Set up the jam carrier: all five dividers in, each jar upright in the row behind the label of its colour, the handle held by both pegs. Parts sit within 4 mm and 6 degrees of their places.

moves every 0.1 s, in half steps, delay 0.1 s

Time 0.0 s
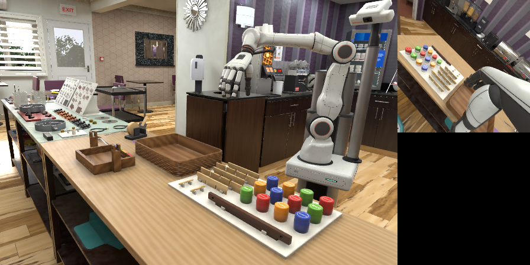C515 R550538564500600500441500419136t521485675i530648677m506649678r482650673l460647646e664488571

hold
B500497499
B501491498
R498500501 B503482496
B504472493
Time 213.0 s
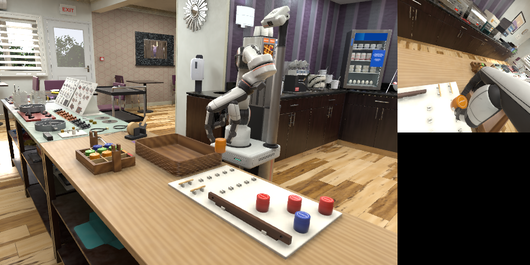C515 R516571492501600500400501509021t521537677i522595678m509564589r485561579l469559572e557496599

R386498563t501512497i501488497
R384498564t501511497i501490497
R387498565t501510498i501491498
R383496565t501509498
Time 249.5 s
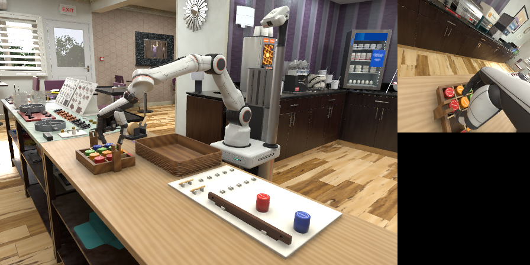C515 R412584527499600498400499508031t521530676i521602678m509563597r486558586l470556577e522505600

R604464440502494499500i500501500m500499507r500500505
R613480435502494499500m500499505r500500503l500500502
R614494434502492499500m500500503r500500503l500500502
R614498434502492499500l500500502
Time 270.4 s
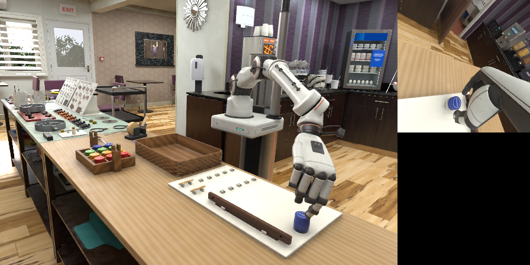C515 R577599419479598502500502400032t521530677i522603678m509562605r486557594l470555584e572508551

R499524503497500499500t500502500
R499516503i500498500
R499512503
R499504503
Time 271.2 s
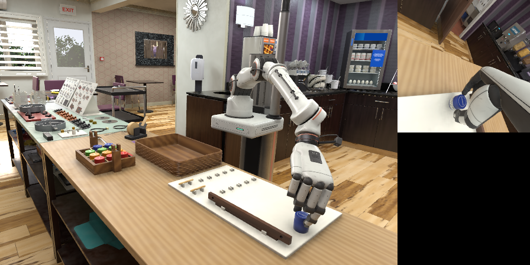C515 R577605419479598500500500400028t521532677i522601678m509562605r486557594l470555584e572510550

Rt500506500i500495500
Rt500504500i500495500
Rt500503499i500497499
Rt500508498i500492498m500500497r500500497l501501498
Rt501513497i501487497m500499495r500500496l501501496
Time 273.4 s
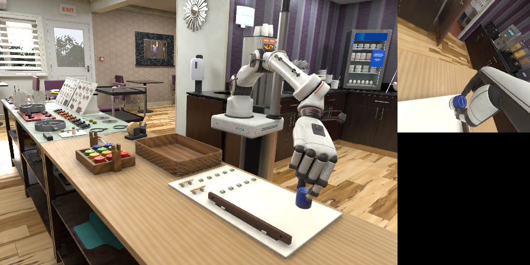C515 R575584420479598501498500400021t521538677i521596678m509564589r486561579l469559572e571496555

R414436558500516500500t500511498
R404458566500516500500
R396476571503518501500
R391484572503520501500
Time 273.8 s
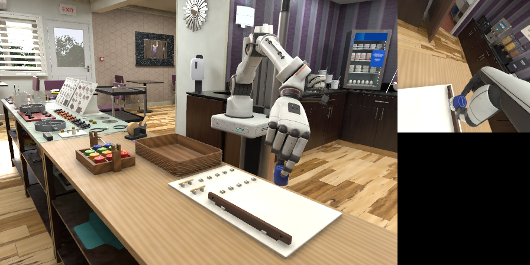C515 R556573432480598502487499401020t521538677i522596678m509564589r486561579l469559572e563478566

R395490569503522501500
R394494572503524501500t501509498
R396496571501524502500
R390498573502524503500
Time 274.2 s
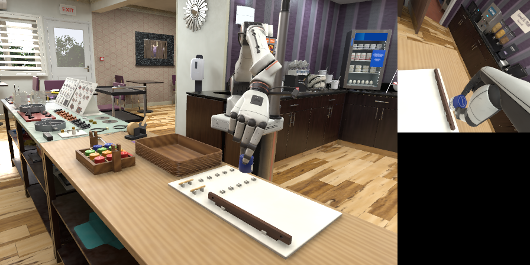C515 R533571447481598505470499405020t521538677i522596678m509564589r486561579l469559572e556469575

R391498572504526502500
R393498571503528501500
R391498572501528502500
R392498573501528502500
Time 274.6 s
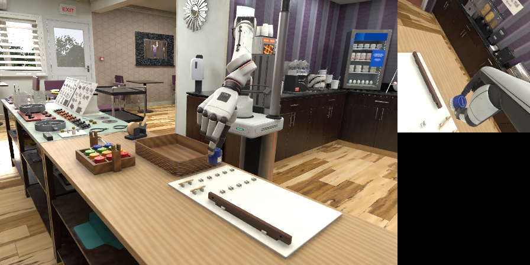C515 R509571463483598509452500412020t521538677i522596678m509564589r486561579l469559572e549464582

R393498571504528502500
R393498571504528502500
R393498571501528502500
R391498572501528502500
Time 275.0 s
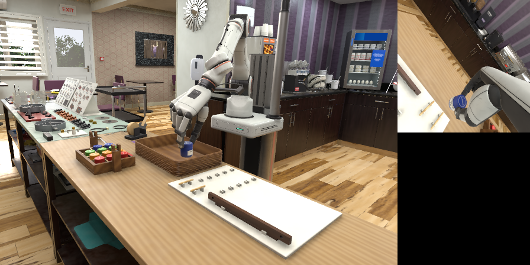C515 R486571478485598513435500424021t521538677i522596678m509564589r486561579l469559572e543462586

R391498572501530502500
R393498571501530502500
R390498573502530503500
R391498572502528503500
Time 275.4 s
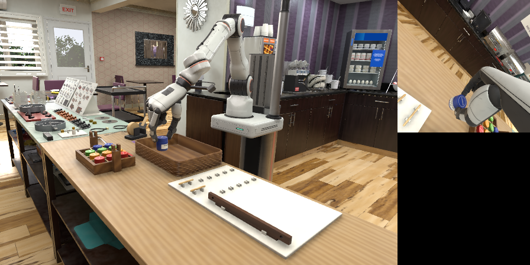C515 R462571493489598516420500440021t521538677i522596678m509564589r486561579l469559572e536462589

R393498571501528502500
R393496571501528502500
R391498572502528503500
R395498569502526503500
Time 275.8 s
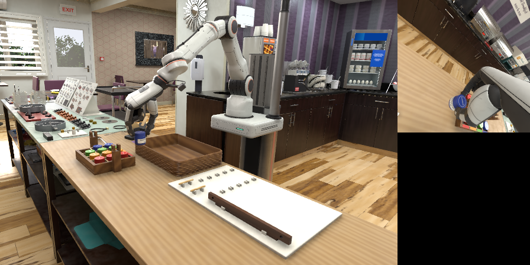C515 R439571508492598518409501459021t521538677i522596678m509564589r486561579l469559572e527465591

R391498572499526503500
R393498571499524503500
R391500572501524502500
R391502572502524503500
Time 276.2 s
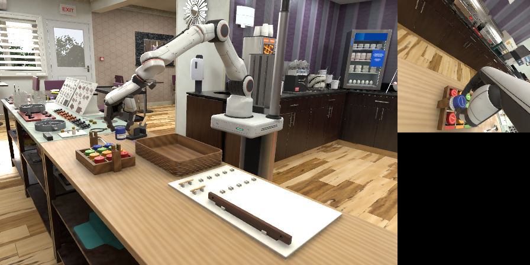C515 R416571523496598519403500477021t521538677i522596678m509564589r486561579l469559572e516471592

R391506572502522503500
R395510569499520503500
R395520569499520503500
R398530567500518504500
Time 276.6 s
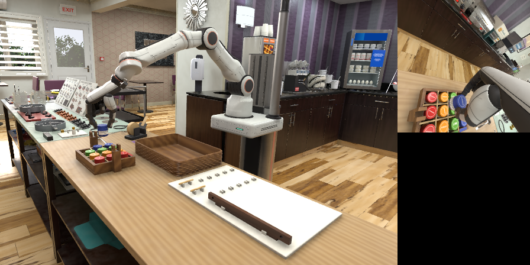C515 R392573538499598520400501494021t521538677i522596678m509564589r486561579l469559572e503482593

R411542557500516504500
R424550549500514504500
R447556535502510503500
R470552521501506502500
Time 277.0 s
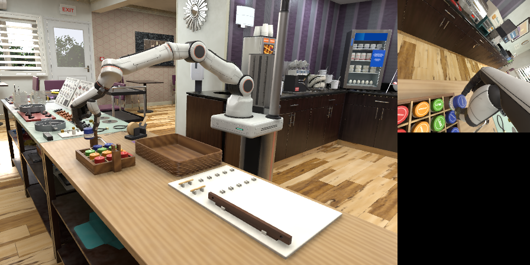C515 R374583550502598520400501506021t521538677i522596678m509564589r486561579l469559572e492498593

R488542507499504503500
R497532502
R500514500
hold
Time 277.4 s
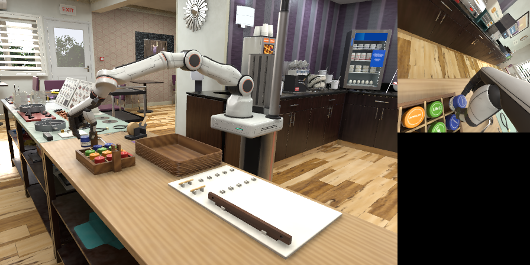C515 R371592552502598520400500508021t521538677i522596678m509564589r486561579l469559572e490503593

hold
hold
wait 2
R503498498
hold
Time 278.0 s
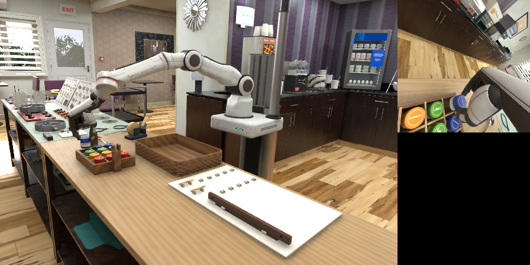C515 R370592552501598520400500508021t521538677i522596678m509564589r486561579l469559572e490503593

hold
hold
R503504501
R503514501
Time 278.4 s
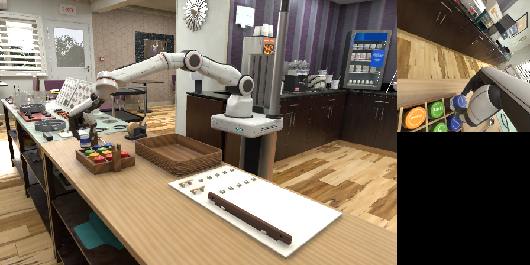C515 R371593552501598520400500508021t521538677i522596678m509564589r486561579l469559572e490503593

R503528501
R503536501
R501538502
R500528500
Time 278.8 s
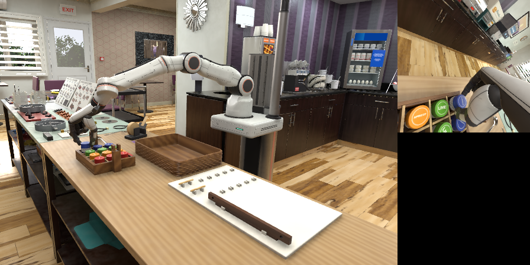C515 R371600552501598520400500508021t521538677i522596678m509564589r486561579l469559572e489507592

R501520502
R503510501t500507499i501493499
R503504501t500502500i500498500
Rt500499500i500501500
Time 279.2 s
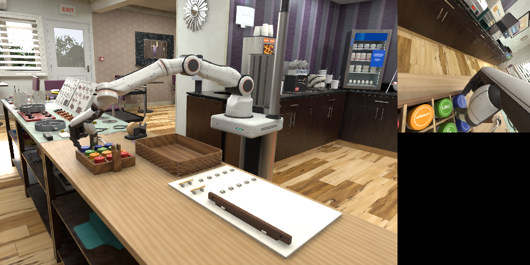C515 R371604552501598520400500508021t521538677i522597678m509564589r486561579l469559572e488509592

Rt500499500
Rt500498500i500502500
Rt500497500i500502500
Rt500494500i500505500m500499502r500499502l500499502
Ri500506500m500499508r500496504
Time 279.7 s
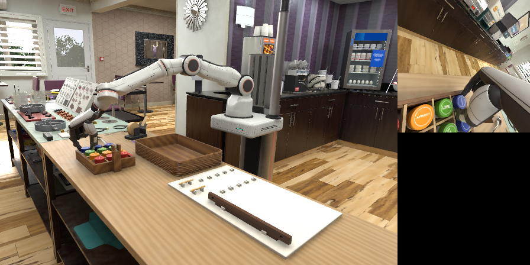C515 R371604552501598520400500508025t521535677i522598678m509564589r486561579l469559572e488509592

Rm500499508r500497508l501497507
Ri500501500m500500509r500499506l501498505
Rm500500508r500500504
R501496502i500499500m500500506r500500503l500500502
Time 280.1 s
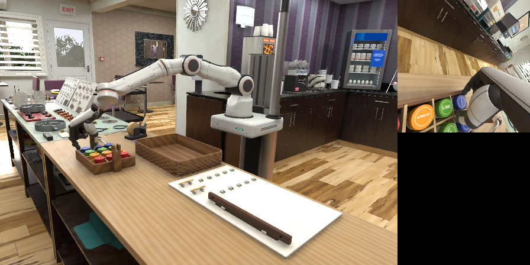C515 R371604552501598520400500508031t521531677i522604678m509562600r486558587l469556579e488509592

Rr500500503l500500502
Ri500498500m500500502r500500503l501500502
Rr500500503l501500502
Rr500500503l501500502
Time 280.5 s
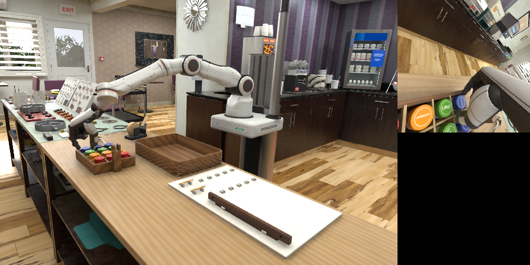C515 R371603552501598520400500508030t521531677i522602678m509562605r486557591l469556581e488509592

Rt500501500l500500503
R503494501
R503478501r500500501
R506456499
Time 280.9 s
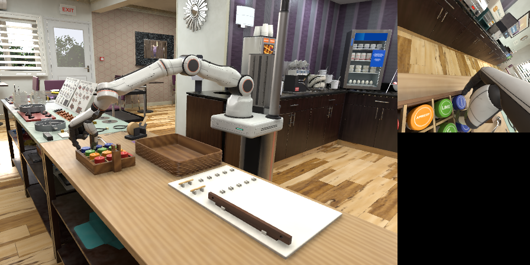C515 R371603552501598520400500508029t521531677i522602678m509562605r486557593l469556584e488508592

R522428486498498501500
R543412471497494499500t500504500i499497500
R568420454497492499500t500509500i499491500
R585440440497492499500t500513500i500487500
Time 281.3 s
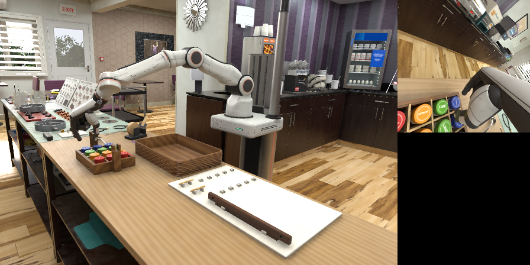C515 R377588547500598518400499505026t521534677i521600678m509562605r486557594l469556584e495493592

R598458430496490498500t500502499i500497499
R601472428496490498500t501507498i501493498m500500498r500500498l501500499
R605482426495488496500t500503500i500495500m499500500r499500500l501499500
R606488425495488496500t500502501i500498501r500500501
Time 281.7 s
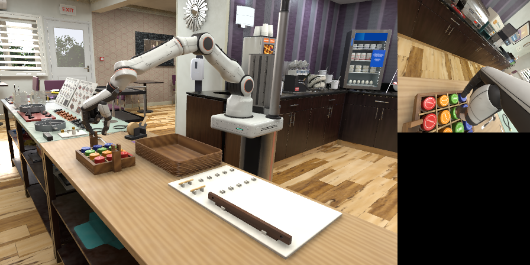C515 R397580532498599515400499498011t522543676i522590677m509562604r486557593l470556584e508479590

R605492426495488496500t500501501i500498501r500500501
R601498428493486497500t500503499i500496499r500500499
R603500427492486495500t500509497i501490497m500500496r500500496l500501497
R605500426492486495500t500501500i499500500m500500501r499500500l500501500
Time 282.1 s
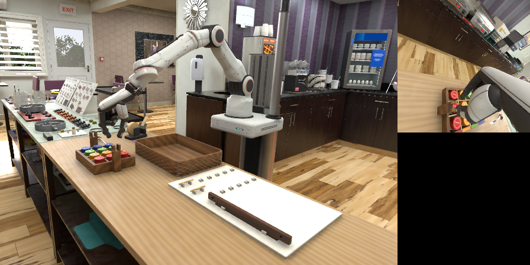C515 R420579515498599511401499488006t522547676i522585678m508562605r486557593l470555584e519472587

R601498428492486495500t500498501i500504501r500500501l500500501
R603498427492484495500r500500502
R603500427493484497500
R603500427492486498500
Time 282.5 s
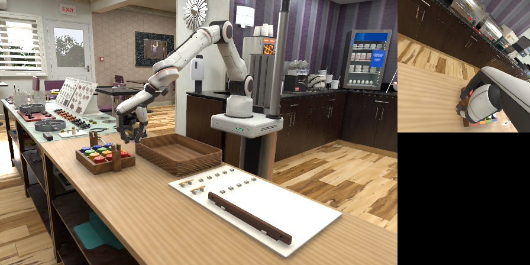C515 R443579499499600506403500477006t521547676i523587678m509562606r486557594l469555584e528469584

R601500428491484496500
R601498428492484495500i499500500
R602498425492484495500
R600498426492484498500
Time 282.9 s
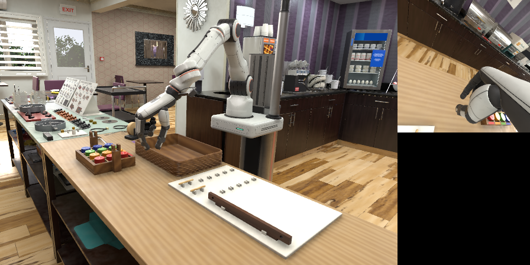C515 R465579482499600501406500466007t521547676i522587678m509562606r486557594l469555584e536468581

R600498429492486498500
R601498428491486496500i501500500
R601498428491486496500
R600500429493486497500
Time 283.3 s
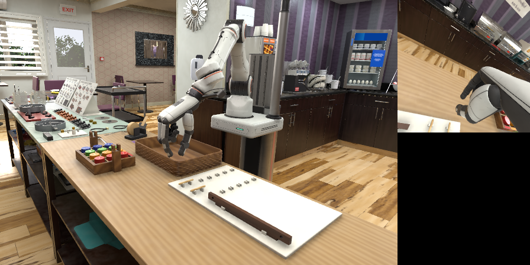C515 R488579465501600495410498455007t521546676i523587678m509562606r486557594l469555584e544470576

R599498428493486497500i499500500
R601502428493486497500
R601504428492488498500
R598510430492488498500
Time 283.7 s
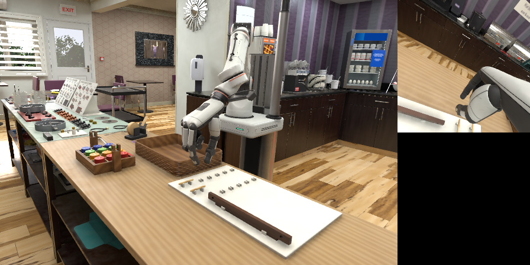C515 R510579449503600492415498447007t521546676i522587678m509562606r486557594l469555584e551476569

R599520428493488497500
R593534433494490499500
R579552445494492499500
R558564460494494499500
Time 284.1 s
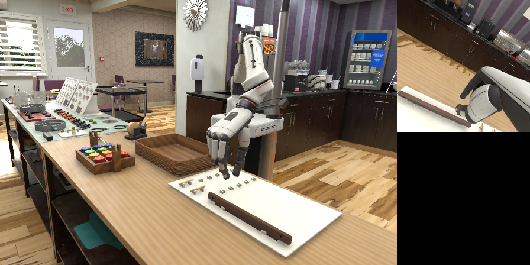C515 R531585433504599489420496440007t521546676i522587678m509562606r486557594l469555584e558487560

R530568479494496499500
R509564495
R499546503
R498530504
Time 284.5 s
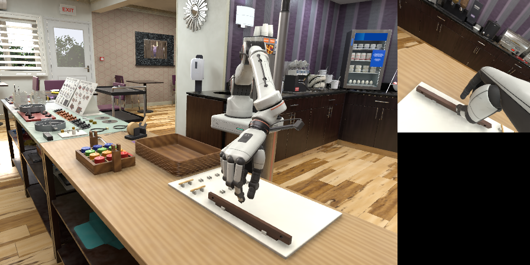C515 R537600429505599487421496439007t521546676i522587678m509562606r486557594l469555584e559495555

R499514503
hold
hold
hold
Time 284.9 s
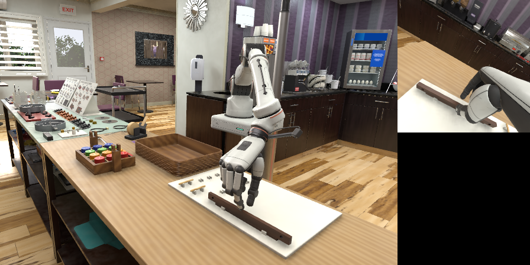C515 R537603429505599487421495439007t521546676i522587678m509562606r486557594l469555584e559496555

hold
R498496504
hold
R498496504
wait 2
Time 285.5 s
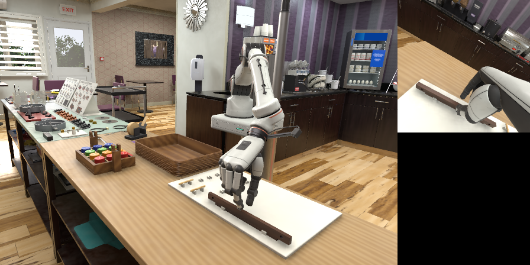C515 R537603429505599486421495439007t521546676i522587678m509562606r486557594l469555584e559495555

hold
R501510502
R501524502
R502532503500502500500
R500528504
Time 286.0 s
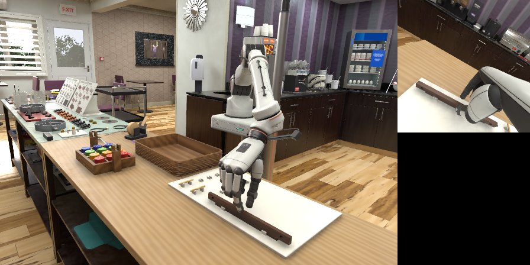C515 R537607429505599487421496439007t521546676i522587678m509562606r486557594l469555584e559498554

R499518503t500504499i501496499m499500498r500500499l501500499
R499510503t500502500i501498500m499500499r500500501l501500500
R499506503t500504500i501496500r500500501
Rm500500501
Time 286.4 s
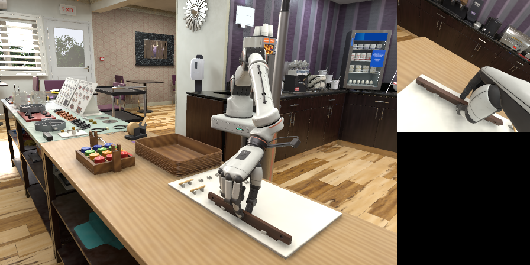C515 R537611429505599487421496439003t522549676i523584678m508562605r486557594l470555584e559500553

R501500502t500503500i500496500
Rt500501500i500496500
Rt500499500i500501500
Rt500505498i500496498m501500499r500500498l500500499
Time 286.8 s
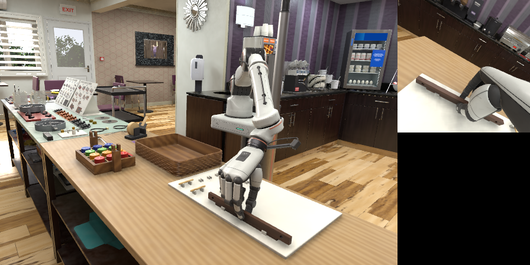C515 R537611429505599487421496439000t521550677i523581678m508562606r486557594l470555584e559500553

Rt501511497i501491497m501499495r500500496l500500496
R500492504501500502500t501515495i501487495r500500496l501500496
R500484504m500500495r500500496l501501496
R499474503t502513496i502487496m500500495r500500496l501501496
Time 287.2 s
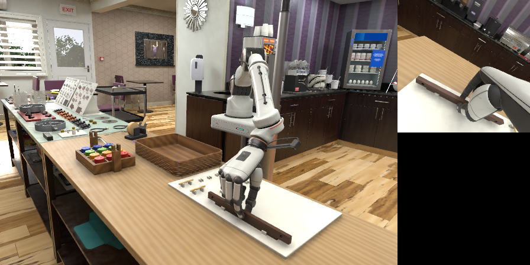C515 R537610429504599487421495439000t521552676i523580677m509562601r486557590l470556580e559500553

R499464503r500500496
R499454503m500500496r500501496l500501497
R501450502m500500496r500501496l500501497
R501456502
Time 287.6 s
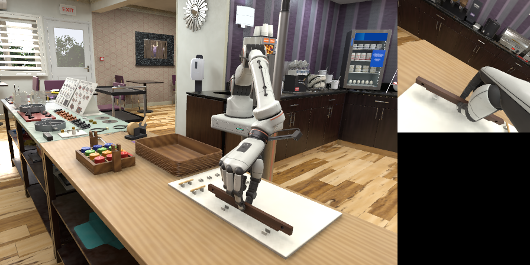C515 R537602429504599487421495439000t521552676i523580678m509562595r486557584l470557576e559495555

R501468502m500500496r500501496l500501497
R499482503
Rm500501496r499502498l500501498
hold
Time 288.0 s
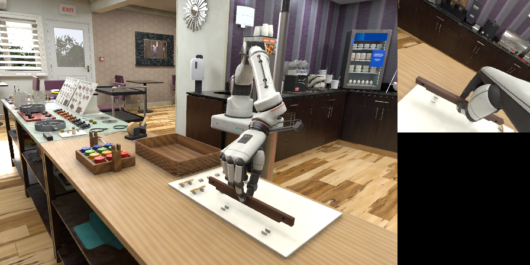C515 R537598429504599487421495439000t521552676i523580678m509563591r486558581l469558573e559493556

Rm500502498r499502499l500501499
R499494503
R499478506
R490458511
R467438530502500499500
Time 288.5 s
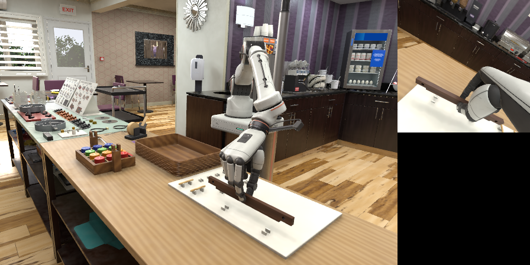C515 R537595430504599487421495439000t521552676i523580678m509564589r486560580l469560572e559490557

R442432550
R419438566502500496500
R409458577505498492500
R400474582508498490500
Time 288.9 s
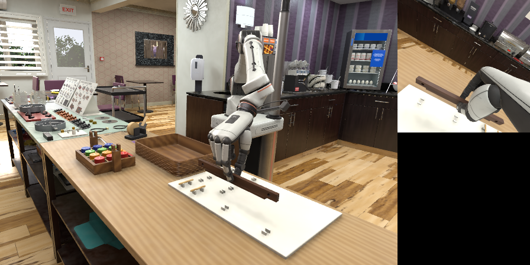C515 R523582440505599488421497439000t521552676i523580678m509564589r486560580l469560572e552477568

R399482581510500489500
R401490580512500485500
R399494581513498483500
R397496580513498483500
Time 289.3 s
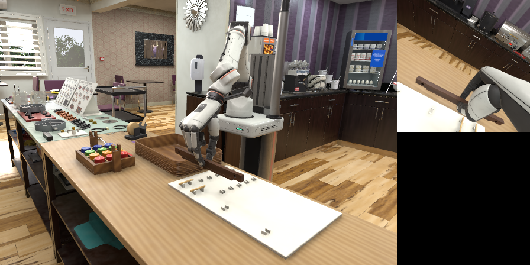C515 R501580458515599496422509438000t521552676i523580678m509564589r486560580l469560572e541471576

R397496580512498485500
R398496582510498487500
R402496581509498488500
R399498583
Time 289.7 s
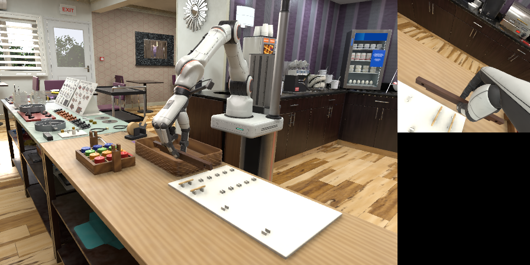C515 R480580476526597504425523438000t521552676i523580678m509564589r486560580l469560572e530470582

R402498581
R403496586499502503500
R406496584495502508500
R406498584491502512500
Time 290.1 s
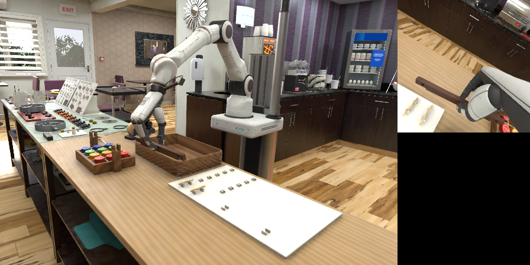C515 R458579493527596504425524439000t521552676i523580678m509564589r486560580l469560572e522468590

R407498585491502515500
R407496585489502516500
R405498587487504517500
R405498587489504516500
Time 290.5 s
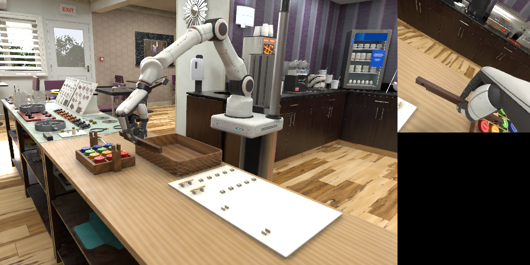C515 R436579511516599496422510438000t521552676i523580678m509564589r486560580l469560572e518465599

R407498585490502513500
R406498584491502512500
R408500583495502510500
R412498578495502508500
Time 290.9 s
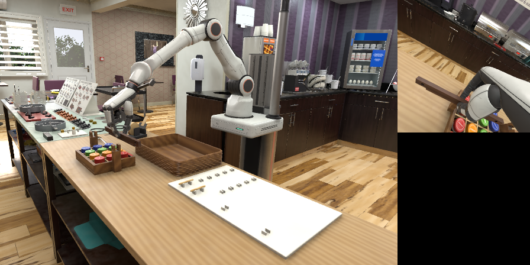C515 R415579529507599488421498439000t521552676i523580678m509564589r486560580l469560572e510467607

R423500569
R434502557499502503500
R449506543
R468510529
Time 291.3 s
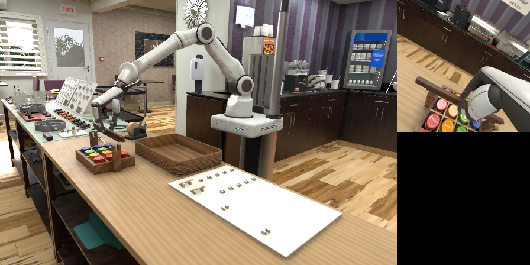C515 R398580542505599487421496439000t521552676i523580678m509564589r486560580l469560572e502472611

R483512518
R494506506499500503500
R499500503t501513496i502487495r500501499
hold
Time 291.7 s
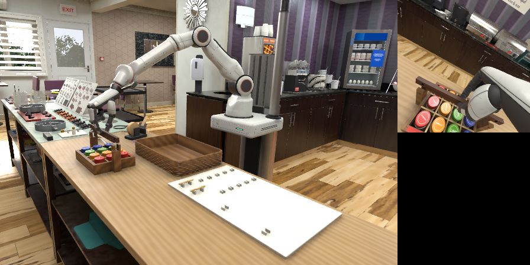C515 R394583545504599487421495439000t521552676i523580678m509564589r486560580l469560572e500474612

hold
hold
hold
R504498500
hold
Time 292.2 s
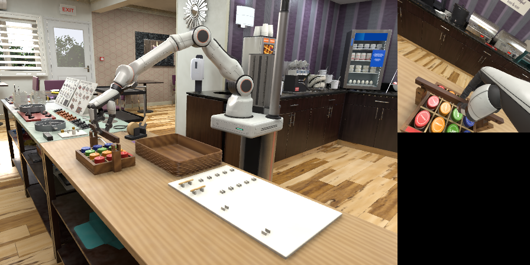C515 R394582545504599486420495440000t521552676i523580678m509565589r486561579l469560572e501474612

R503498498
hold
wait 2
R501500502
R501502502499502498500
